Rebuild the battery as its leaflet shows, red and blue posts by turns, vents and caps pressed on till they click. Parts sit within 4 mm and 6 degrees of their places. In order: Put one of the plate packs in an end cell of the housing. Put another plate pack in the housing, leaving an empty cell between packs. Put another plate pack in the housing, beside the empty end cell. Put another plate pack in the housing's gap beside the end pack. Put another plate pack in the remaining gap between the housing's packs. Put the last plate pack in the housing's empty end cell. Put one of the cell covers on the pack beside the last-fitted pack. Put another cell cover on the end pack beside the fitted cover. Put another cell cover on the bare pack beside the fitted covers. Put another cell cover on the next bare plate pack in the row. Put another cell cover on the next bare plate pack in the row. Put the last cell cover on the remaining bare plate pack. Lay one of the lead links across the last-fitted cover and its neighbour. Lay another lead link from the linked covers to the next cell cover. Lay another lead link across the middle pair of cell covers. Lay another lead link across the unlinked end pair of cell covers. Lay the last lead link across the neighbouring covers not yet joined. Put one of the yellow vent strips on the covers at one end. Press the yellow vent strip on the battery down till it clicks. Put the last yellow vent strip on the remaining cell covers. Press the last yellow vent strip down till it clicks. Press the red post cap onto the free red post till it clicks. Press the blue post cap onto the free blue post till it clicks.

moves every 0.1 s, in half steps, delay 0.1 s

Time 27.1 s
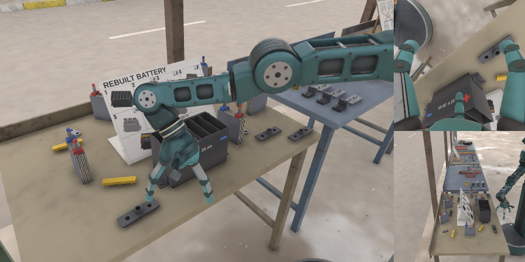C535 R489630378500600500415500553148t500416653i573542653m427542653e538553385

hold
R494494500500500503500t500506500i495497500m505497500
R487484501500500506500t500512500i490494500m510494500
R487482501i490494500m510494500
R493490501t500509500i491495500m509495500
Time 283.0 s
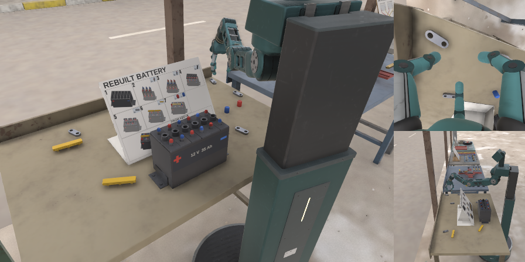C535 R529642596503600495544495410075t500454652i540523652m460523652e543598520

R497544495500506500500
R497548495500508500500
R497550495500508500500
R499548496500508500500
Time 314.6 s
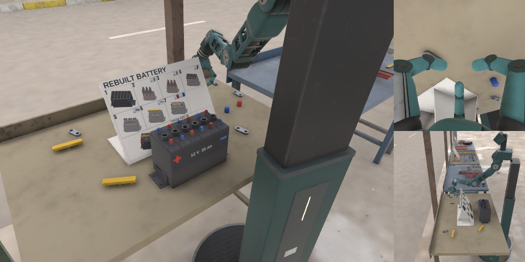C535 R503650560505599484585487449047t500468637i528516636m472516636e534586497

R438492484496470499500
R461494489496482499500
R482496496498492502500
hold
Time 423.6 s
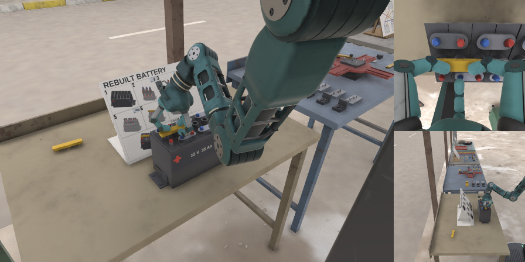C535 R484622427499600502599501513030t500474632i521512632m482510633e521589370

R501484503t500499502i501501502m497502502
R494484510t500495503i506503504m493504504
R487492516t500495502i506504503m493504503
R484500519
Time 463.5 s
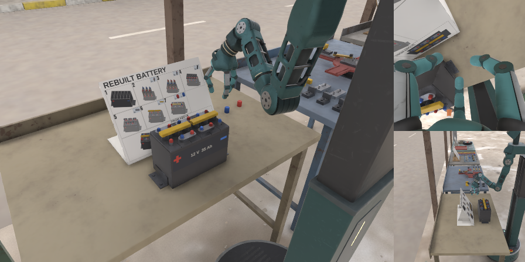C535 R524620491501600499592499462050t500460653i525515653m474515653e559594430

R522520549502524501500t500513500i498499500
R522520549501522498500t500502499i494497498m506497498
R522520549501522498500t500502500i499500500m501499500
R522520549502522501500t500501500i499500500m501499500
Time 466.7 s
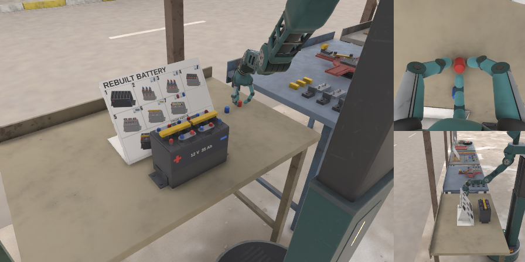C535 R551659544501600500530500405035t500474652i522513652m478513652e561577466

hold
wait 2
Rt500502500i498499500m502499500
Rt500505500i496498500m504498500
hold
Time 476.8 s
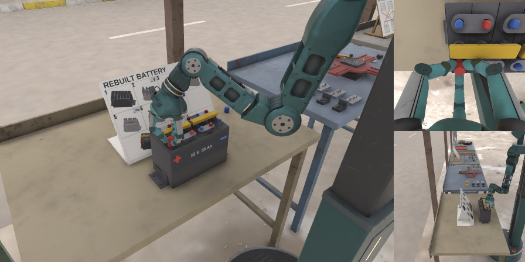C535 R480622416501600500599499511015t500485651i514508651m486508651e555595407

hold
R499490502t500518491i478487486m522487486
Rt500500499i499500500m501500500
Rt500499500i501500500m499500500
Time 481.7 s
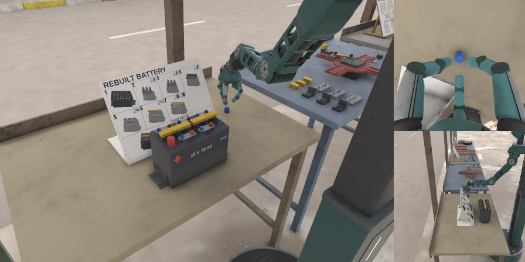C535 R534651529500600500561500420035t500474652i522513652m478513652e561580452

R500542500
R500532500
R500520500
R500510500
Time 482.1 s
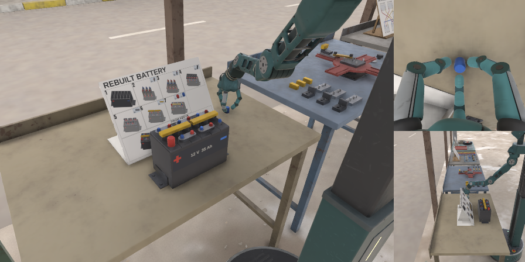C535 R534659529500600500561500420035t500474652i522513653m478513652e560578455

hold
hold
hold
Rt500505500i496497500m504498500
hold
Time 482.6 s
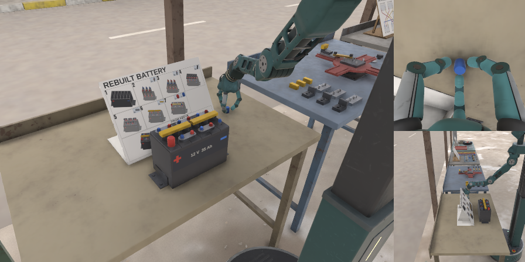C535 R534660529500600500561500420035t500474652i522513653m478513652e560578455

Rt500505500
Rt500505500i495497500m504498500
Rt500505500m504498500
Rt500505500i495497500
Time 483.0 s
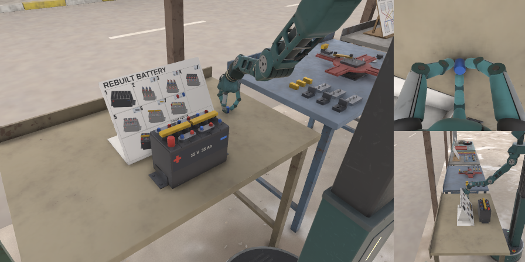C535 R534660529500600500561500420023t500481652i517510653m482510652e560578455

Rt500505500i495497500m504498500
Rt500506497i491495495m508495496
Rt500519489i475486483m524486484
Rt500531478i463479466m537479468
R500494500t500533476i461477462m539477464
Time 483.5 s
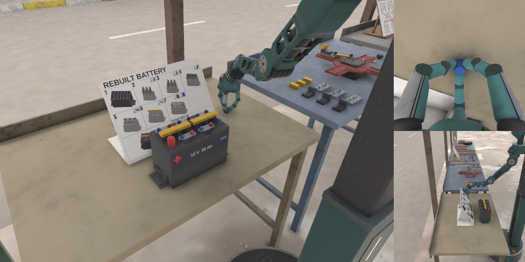C535 R534660529500600500561500420017t500484652i514508652m484509652e560578455

R500480500t500532477i461478463
R499460497501498498500
R499442493t500531478
R497432472500492500500
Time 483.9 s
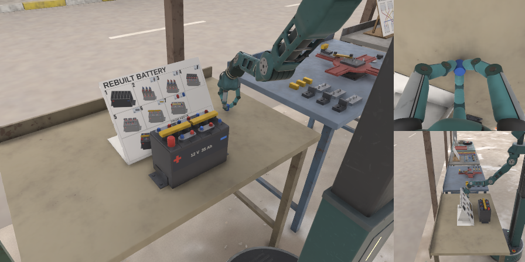C535 R534656529500600501561500421015t500485651i513508652m485509651e560580453

R492430442500480500500
R489436419498472499500
R486442409498470499500
R485446407498468499500
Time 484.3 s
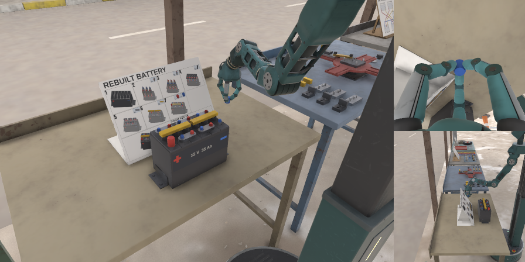C535 R533641518500600501570501429015t500485651i513508652m485509651e562587441

R486450405498466499500
R486450405497466501500
R486452405497466501500
R486452405496466498500
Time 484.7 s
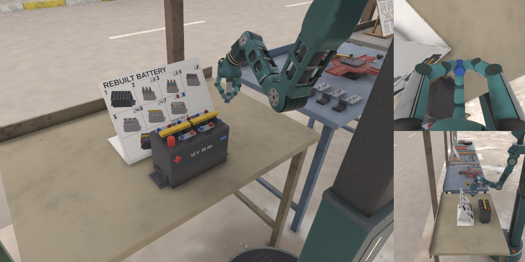C535 R530630498500600502585501447015t500485651i513508652m485509651e565592428

R484452404496466498500
R484452404498466499500
R482454403498466499500
R481456403498466499500
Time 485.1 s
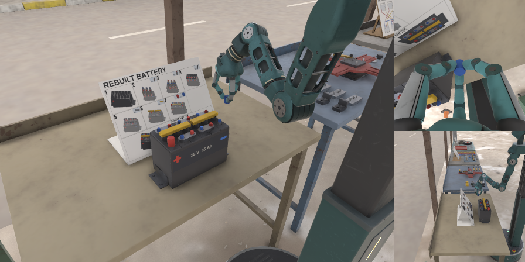C535 R527619478500600502595500470015t500485651i513508652m485509651e566595419

R481460403497466501500
R478470404497466501500
R474482413498466499500
R473496430496472498500
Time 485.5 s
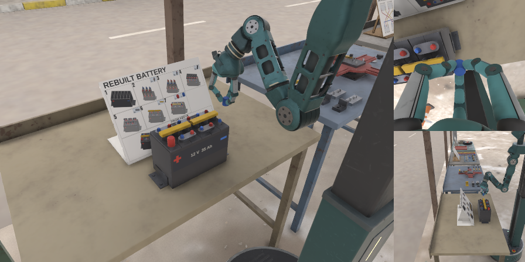C535 R523610457500600502600500494015t500485651i513508652m485509651e567596412

R476504449496478498500
R483508469497486501500
R492504488
hold
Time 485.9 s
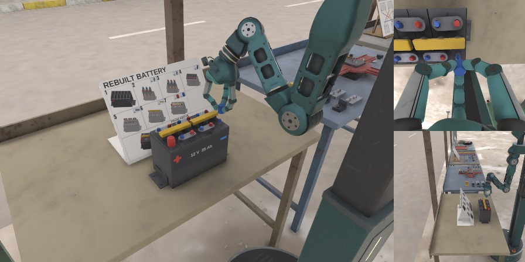C535 R519610445500600501599499511015t500485651i513508652m485509651e568596409

hold
R500500500
R500506500
R499518502
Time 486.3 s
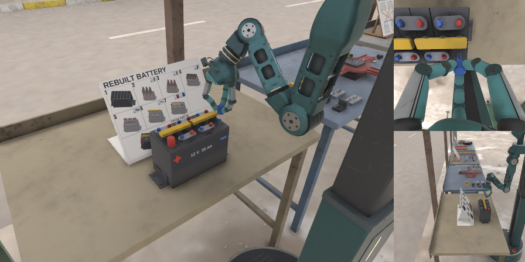C535 R518610445500600501599500511015t500485651i513508652m485509651e568596409

R499524502
R500522500
R500518500
R500518500
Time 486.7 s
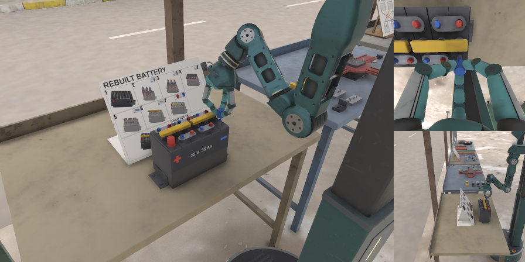C535 R518615445500600500599500511015t500485651i513508652m485509651e570596406

R500518500
R500520500i461479464
R500520500i461479464
R500516500i461479464
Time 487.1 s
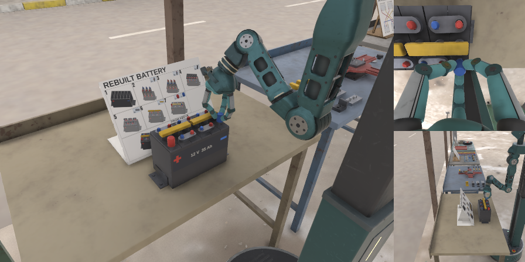C535 R518619445500600500599500511015t500485651i513508652m485509651e572596404

R500510500i461479464
Ri461479464
R500502500i461479464
Ri461479464
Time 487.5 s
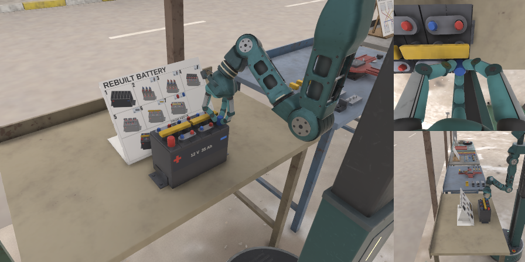C535 R518621445500600500599500511015t500485651i513508652m485509651e573596403

Ri461479464
R500502500i461479464
R500508500i461479464
R500516500i461479464
R500526500499500497500t500531479i461479464
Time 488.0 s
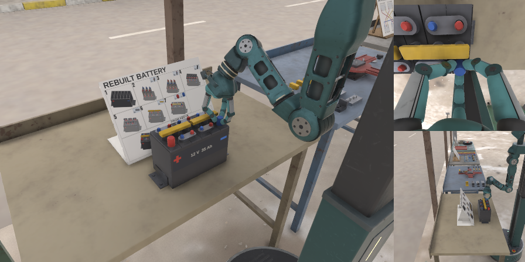C535 R518622445500600501599500511015t500486651i513508651m485509651e573596403

R500528500i461479464
R500530500
hold
hold
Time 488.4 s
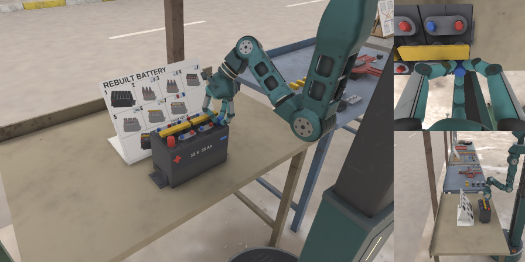C535 R518622445499600501599501511014t500486651i513508651m485509650e573596403

R500522500t500531478m538478467
R500510500
R500500500
R500494500
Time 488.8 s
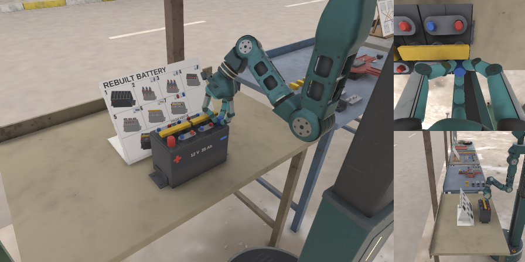C535 R518622445500600501599500511015t500485651i513508651m485509651e573597403

R500490500
hold
hold
Rt500525485i469482475m531482476
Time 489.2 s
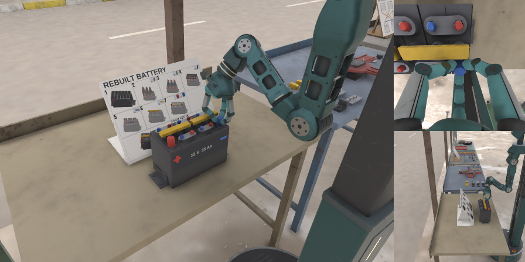C535 R518622445501600500599499511015t500485651i513508651m485509651e573597403

Rt500509496i488493494m512493494
Rt500499500i500500501m500500501
Rt500499500i501500500m499500500
Rt500499499i501501499m499501499
Rt500499499i501501498m499501498
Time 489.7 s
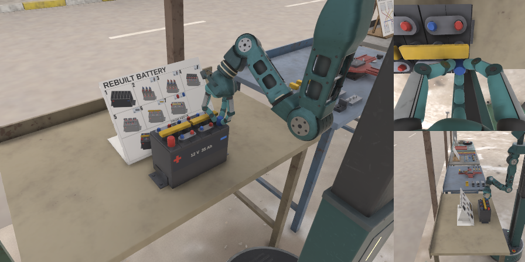C535 R518621445501600500599499511020t500483652i515509653m483510653e572596404

Rt500497499i503501499m498501499
Rt500496499m498501499
Rt500498500
Rt500498501i502501501m499500501
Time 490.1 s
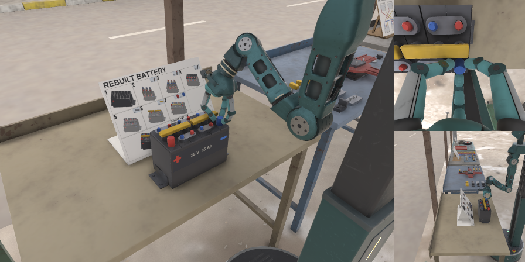C535 R518621445501600500599499511025t500480651i518510651m481511651e572596404

R501498498t500498501i502501500
R500482500t500497501m499501501
R500466500i502501501
R500460500
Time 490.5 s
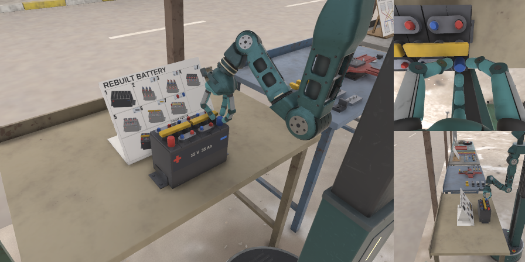C535 R518618445501600500599499511029t500477652i520511652m480512652e572596404

R499462502i501501501
R499478502
hold
R501500498498500499500
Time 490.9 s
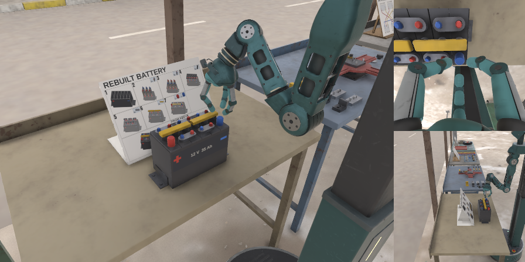C535 R518612445501600500599499511031t500476652i521512653m479512652e568596408

hold
B499500500
B491500500
B477500500
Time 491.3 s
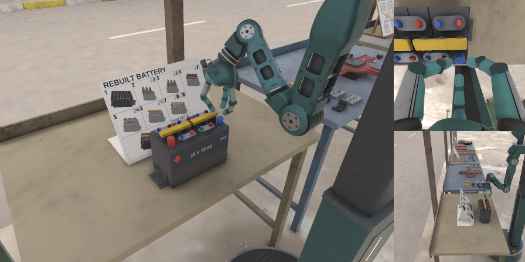C535 R518612445501600499599499511031t500476652i521512653m479512652e568596409

B462500499
B451500497
B445500498
B446500498
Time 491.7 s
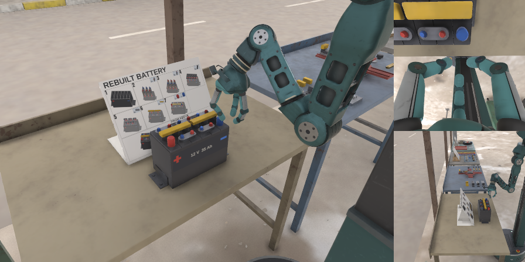C535 R527612430501600499599499511031t500476652i521512653m479512652e576596397

B453500499
B464500499
B478500499
hold
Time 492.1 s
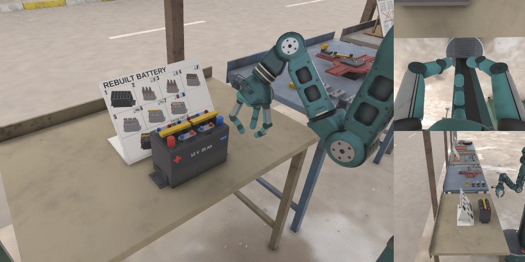C535 R538611414501600500599499511031t500476652i521512653m479512652e587596379

R497502507
hold
hold
hold
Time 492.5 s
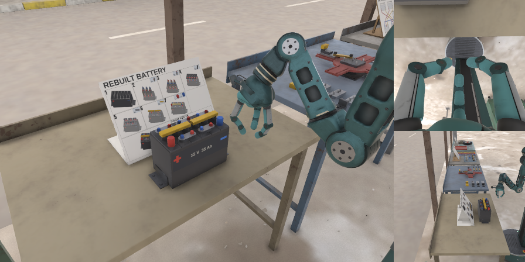C535 R538612415501600499599499511031t500476652i521512653m479512652e588596378

hold
hold
hold
hold
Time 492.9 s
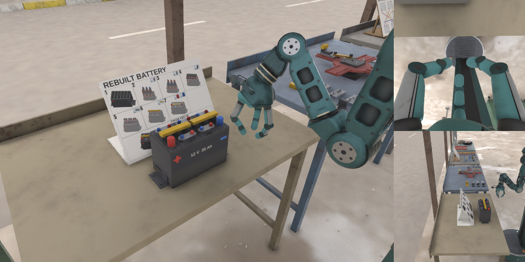C535 R539612414501600500599499511031t500476652i521512653m479512652e588596378

hold
hold
hold
hold
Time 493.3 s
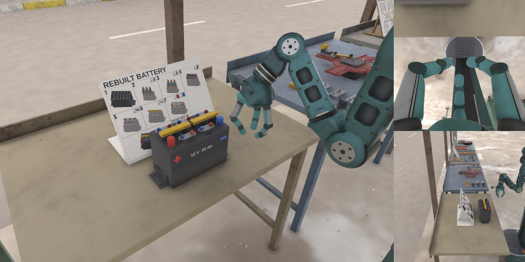C535 R538612414501600500599499511031t500476652i521512653m479512652e588596378

hold
hold
hold
hold
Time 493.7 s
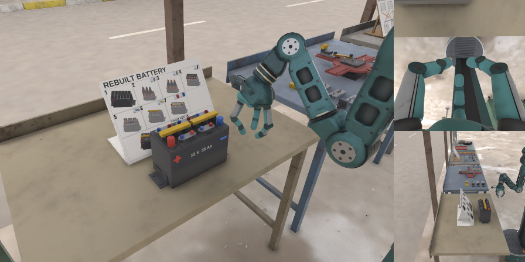C535 R538612414501600500599499511031t500476652i521512653m479512652e588596378

hold
hold
hold
hold
hold
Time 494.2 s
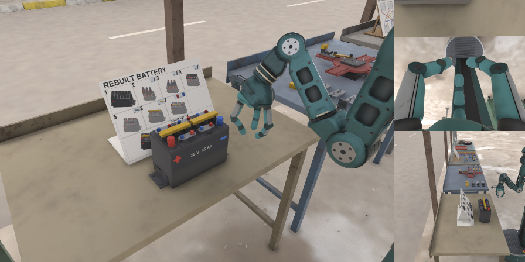C535 R539612414501600500599499511031t500476652i521512653m479512652e588596378

done
